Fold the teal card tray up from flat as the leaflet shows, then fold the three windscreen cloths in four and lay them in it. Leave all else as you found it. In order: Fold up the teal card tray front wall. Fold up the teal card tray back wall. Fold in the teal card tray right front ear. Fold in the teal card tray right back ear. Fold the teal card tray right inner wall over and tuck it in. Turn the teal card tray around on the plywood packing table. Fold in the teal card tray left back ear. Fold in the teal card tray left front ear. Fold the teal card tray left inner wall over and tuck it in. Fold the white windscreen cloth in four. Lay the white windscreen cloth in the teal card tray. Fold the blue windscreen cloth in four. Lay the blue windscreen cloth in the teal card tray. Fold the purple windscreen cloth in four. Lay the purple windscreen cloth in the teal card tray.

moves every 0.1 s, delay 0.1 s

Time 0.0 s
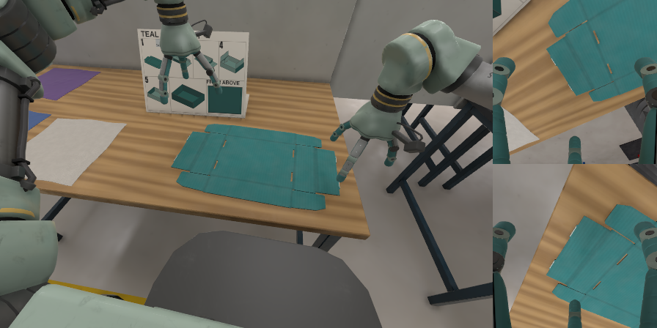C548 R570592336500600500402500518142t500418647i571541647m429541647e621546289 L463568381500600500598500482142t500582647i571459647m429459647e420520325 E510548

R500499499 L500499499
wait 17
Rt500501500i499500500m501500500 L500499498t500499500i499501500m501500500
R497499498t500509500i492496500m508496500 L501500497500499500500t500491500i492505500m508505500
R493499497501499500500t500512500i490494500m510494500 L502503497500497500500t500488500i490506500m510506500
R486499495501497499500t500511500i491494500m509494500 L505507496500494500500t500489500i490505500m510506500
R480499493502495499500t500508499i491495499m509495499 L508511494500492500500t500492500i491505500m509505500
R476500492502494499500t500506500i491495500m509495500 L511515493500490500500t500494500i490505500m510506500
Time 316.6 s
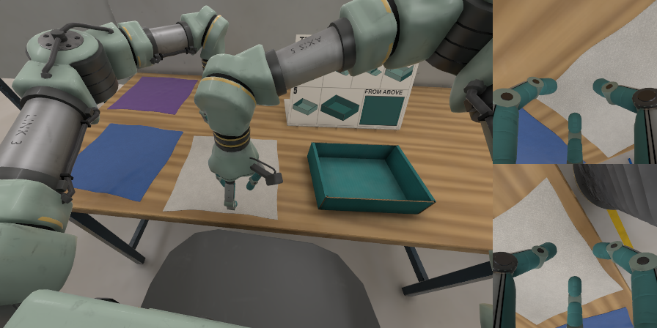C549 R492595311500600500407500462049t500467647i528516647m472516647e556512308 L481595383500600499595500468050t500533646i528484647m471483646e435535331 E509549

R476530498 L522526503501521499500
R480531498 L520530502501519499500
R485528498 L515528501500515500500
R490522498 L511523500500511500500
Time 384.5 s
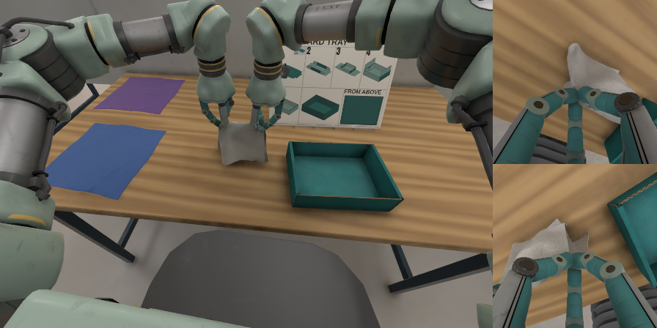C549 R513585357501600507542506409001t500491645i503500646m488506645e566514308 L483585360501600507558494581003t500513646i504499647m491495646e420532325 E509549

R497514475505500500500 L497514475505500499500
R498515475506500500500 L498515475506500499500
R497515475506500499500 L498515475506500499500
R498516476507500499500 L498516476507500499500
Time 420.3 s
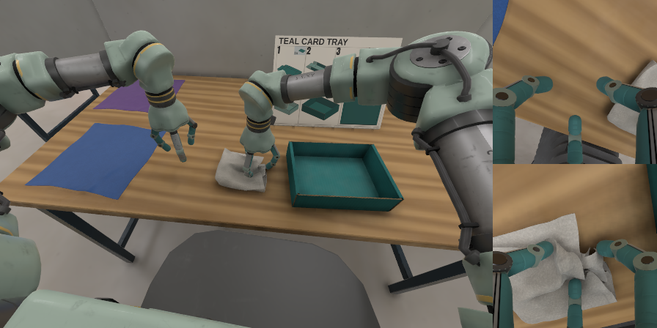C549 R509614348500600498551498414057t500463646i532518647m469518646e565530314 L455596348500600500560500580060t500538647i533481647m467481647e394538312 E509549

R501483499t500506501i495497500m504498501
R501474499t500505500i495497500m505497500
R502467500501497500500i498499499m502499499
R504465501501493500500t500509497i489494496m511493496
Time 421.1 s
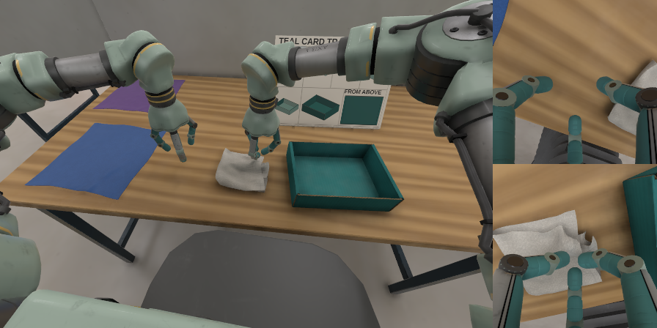C549 R512598350500600499561499420009t500485642i510506640m490505640e568520311 L455596348500600500561500580060t500538647i533481647m467481647e394538312 E509549

R519476512501491500500t500487505
R515483510501493500500
R510489506
hold
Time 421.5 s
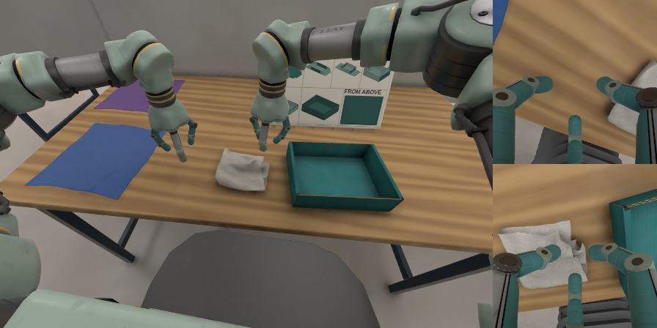C549 R517592354500600500567500426039t500472647i524514646m477514647e570517309 L455596348500600500561500580060t500538647i533481647m467481647e394538312 E509549

R503497500500499500500
hold
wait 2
R504498498500498500500 L504498500500503500500t500495500i496502500m504502500
R507497498500496500500 L507498502500506500500t500494500i495503500m505503500
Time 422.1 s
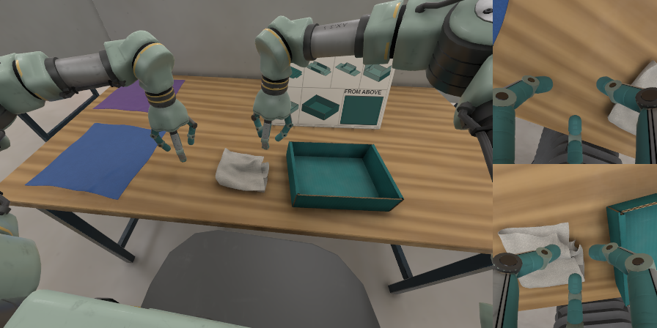C549 R518592354500600500568500427039t500472647i524514646m476514647e570517309 L455596348500600500561500580060t500537647i533481647m467481647e394538312 E509549

R515495497500492500500 L513498505500512500500
R521494497500489500500 L518499507500517501500t500496500i495503500m505503500
R526493496500486500500 L522499509500522501500t500495498i494504498m507504498
R528492496500484500500 L525500510500524500500t500498500i498501500m502501500
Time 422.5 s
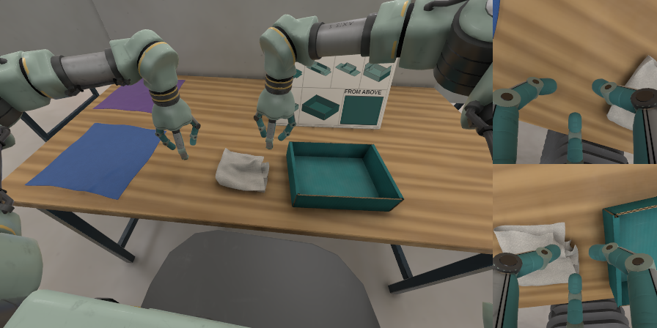C549 R522591354500600500573500432039t500472647i524514646m476514647e575516308 L458596350500600500570500572046t500531647i527484647m473485647e399537315 E509549

R528492496500483500500 L526500510500526500500
R528492496500482500500 L526500509500526500500
R527492496500482500500 L526501509500526500500
R526493497500483500500 L526500508501526500500
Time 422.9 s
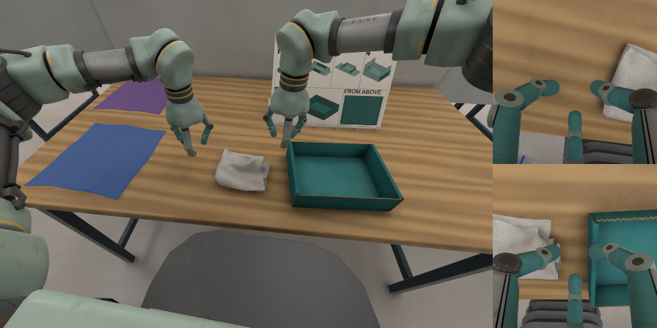C549 R529589353500600500584500446039t500472647i524514646m476514647e581514305 L465596353500600500586500551043t500529647i526485647m474485647e405536319 E509549

R525493497500483500500 L526501508500526500500
R524493498500483500500 L527501507500526500500
R523493498500483500500 L527502506500526500500
R522493498500482500500 L527502505500526500500
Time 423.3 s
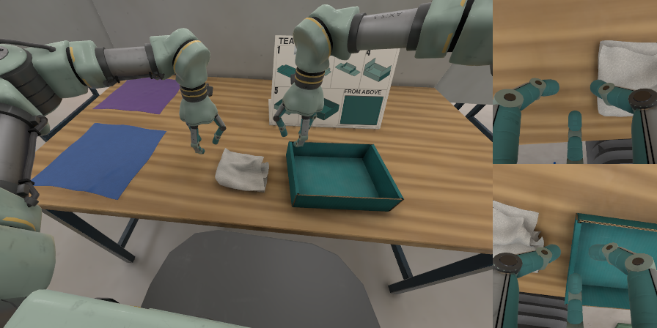C549 R537587353500600500593500462039t500472647i524514646m476514647e587513303 L473597356500600500597501526043t500529647i526485647m474485647e413535323 E509549

R521494498500482500500 L526503505501526500500
R519494498500482500500 L527503504500526500500
R518495499500483500500 L527505504500526499500
R517495499500483500500 L527507503500526499500
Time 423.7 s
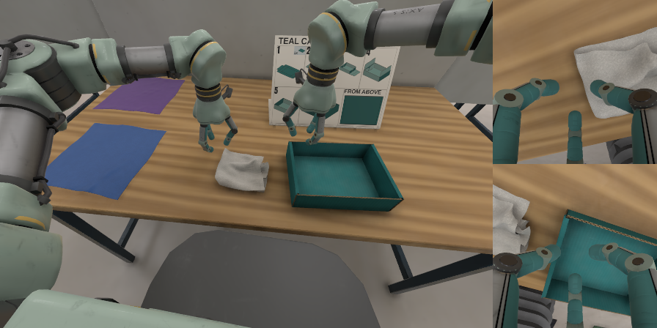C549 R543586353500600500598500480039t500472647i524514646m476514647e591513301 L481598358499600500600501499043t500529647i526485647m474485647e420535325 E509549

R517495499500483500500 L527509503500526499500
R516495500500483499500 L526511502501526500500
R515495500500483499500 L526512502500526500500
R514495501500483499500 L526514501500526500500
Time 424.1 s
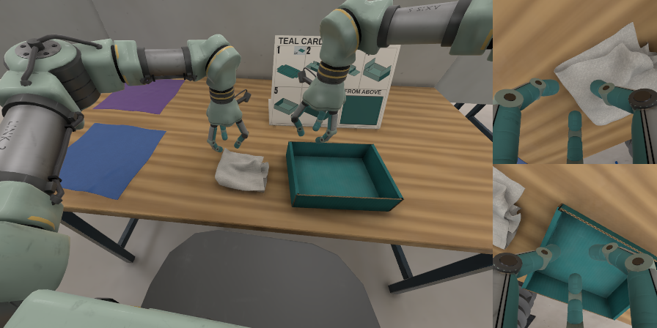C549 R548584353500600500600500498039t500472647i524514646m476514647e593512300 L489601359500600500596500472043t500529647i526485647m474485647e427536328 E509549

R513495501500483500500 L526514501500526500500
R512495501500484500500 L525514500500524500500
R509496500500486500500 L521511500501520500500
R506497500500490500500 L516509499501515500500
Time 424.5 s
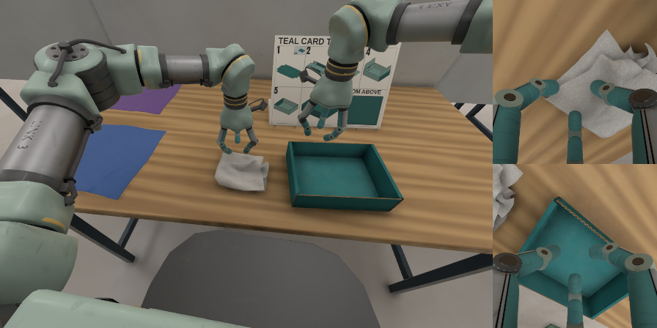C549 R552583353500600500599500515039t500472647i524514646m476514647e595512298 L497606360500600500585500448043t500529647i526485647m474485647e434538330 E509549

R503498499500494500500
L504502499500505500500
R500499499
L500499499
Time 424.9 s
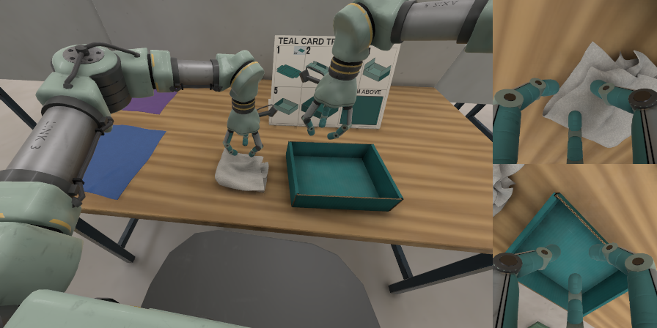C549 R553583354500600500598500522039t500472647i524514646m476514647e595512298 L500608360499600500580501439043t500529647i526485647m474485647e437538330 E509549

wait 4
R499498499 L499498499
R498498499
hold
L499499499
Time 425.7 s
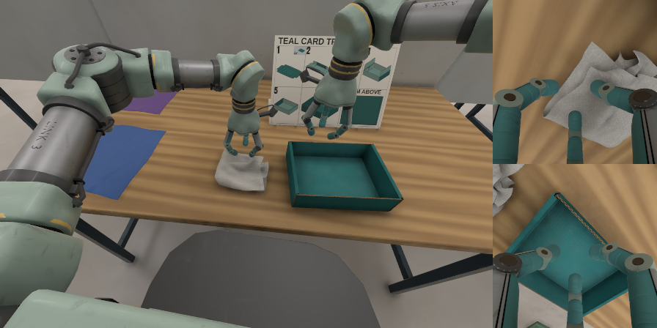C549 R553583354500600500598500522039t500472647i524514646m476514647e595512298 L500608360499600500579500439043t500529647i526485647m474485647e437538330 E509549

hold
hold
L500501499500501500500
L500503499500503500500
L500507499500505500500
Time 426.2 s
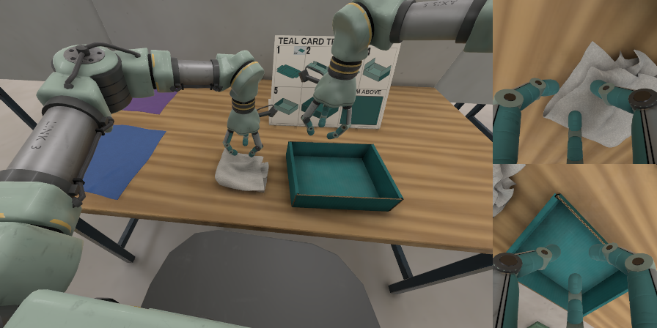C549 R552583354500600500598500522039t500472647i524514646m476514647e595512298 L500608360499600500579500439043t500529647i526485647m474485647e437539330 E509549

L501511499500508500500
L501513499500509500500
L502514499500510499500
L501512499500509499500
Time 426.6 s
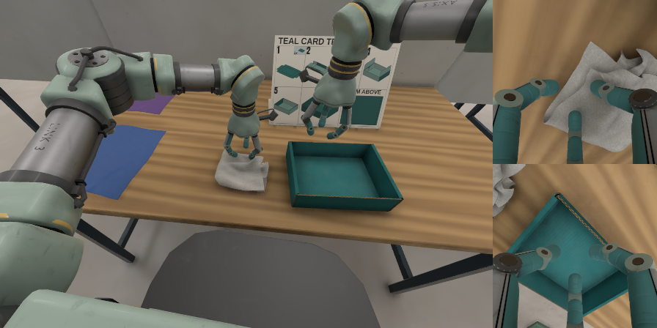C549 R552583354500600500598500522039t500472647i524514646m476514647e595512298 L500611360499600500574500433043t500529647i526485647m474485647e437541330 E509549

L501509499500507500500
L500505499
hold
L499503499501501500500t500501500m501500500
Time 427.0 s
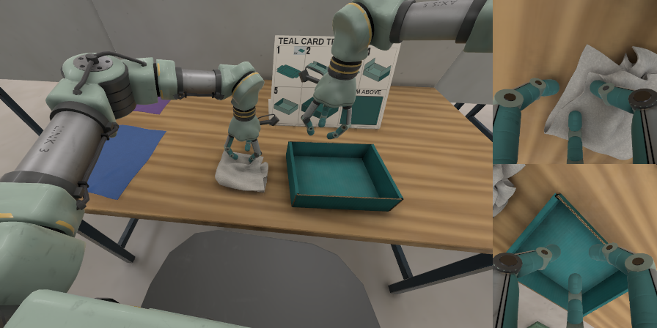C549 R552583354500600500598500522039t500472647i524514646m476514647e595512298 L500614360500600500569500428043t500529646i526485647m474485647e438542331 E509549

hold
hold
hold
R500499499 Lt500501501
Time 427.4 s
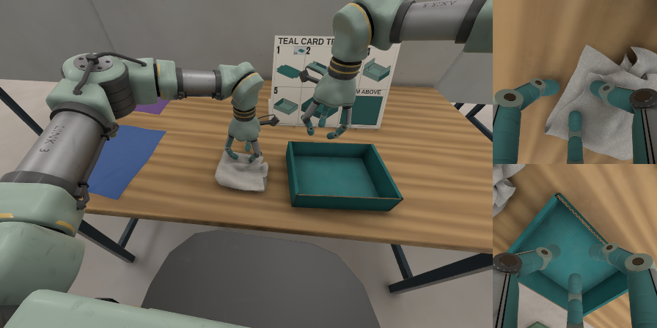C549 R552583354500600500598500522039t500472647i524514646m476514647e595512299 L500614360500600500569500428043t500529646i526485647m474486647e437542331 E509549

Lt500492501m506503501
Lt500493502
Lt500492502m506503501
Lt500490500m507504499
L499504500t500489499m508505499
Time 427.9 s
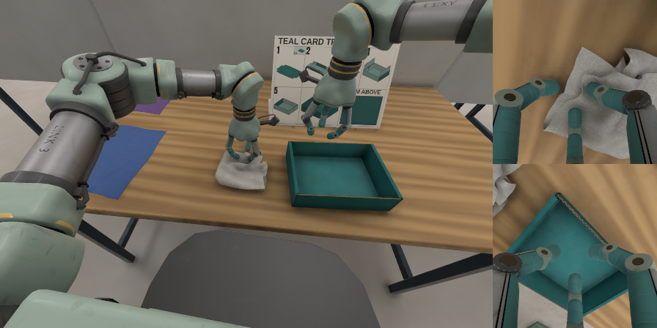C549 R553583354500600500598500522039t500472647i524514646m476514647e595512299 L500613360500600500569500427035t500522648i526485647m479488648e437542331 E509549

Lt500487497m508505498
Lt500487497m508505498
Lt500488496m509505497
Lm508505497
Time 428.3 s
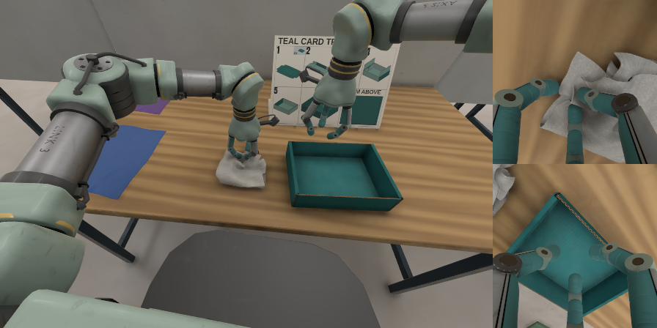C549 R552583354500600500598500522039t500472647i524514646m476514647e595512299 L500614360500600500569500428019t500508645i526485647m487492646e437542331 E509549

Lm508505497
Lm508505497
hold
Lm508506497
Lm509506496
hold
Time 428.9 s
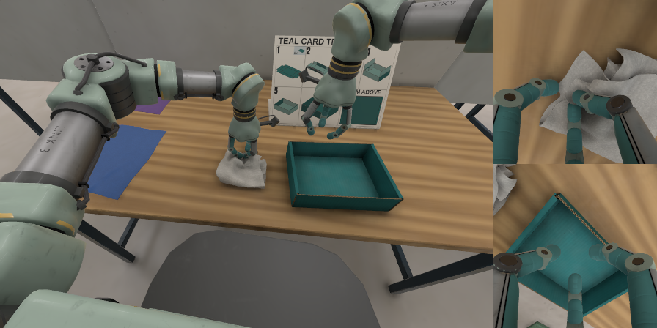C549 R553583354500600500598500522039t500472647i524514646m476514647e595512299 L500614360500600500569501428016t500505645i526485647m489493646e437542331 E509549

hold
L500501499
hold
L500499499
L500496499
L499492499
L498487499
L497481499m509506496
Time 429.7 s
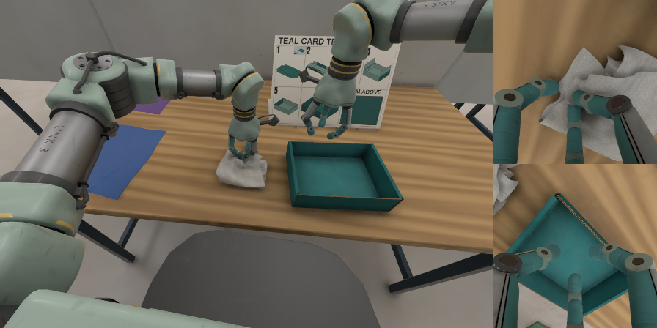C549 R553583354500600500598500522039t500472647i524514646m476514647e595512298 L500613360500600500569500428016t500505645i526485647m490493646e437541330 E509549

L495477499
L494475499m509506495
L492475500
L490477499
